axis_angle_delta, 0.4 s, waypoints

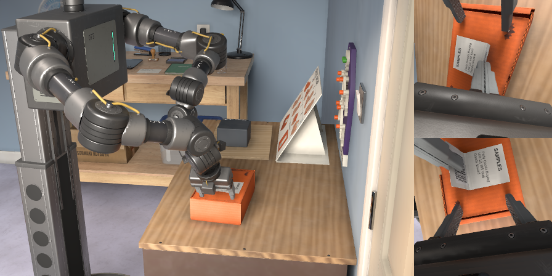R 542 -165 84, 1 58 -81, 100 2 3, 80. L 508 -85 96, 50 -20 -85, -86 -2 -50, 0. Base. Camera 902 -1485 785, -26 90 -36, 96 27 -2

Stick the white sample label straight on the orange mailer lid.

right position: -0.1 0.0 -0.8; rotation: -0.64 0.76 0.04 0.8; gripper: 8.0
left position: -0.1 0.0 -0.2; rotation: 0.81 0.58 0.12 0.4; gripper: 2.0
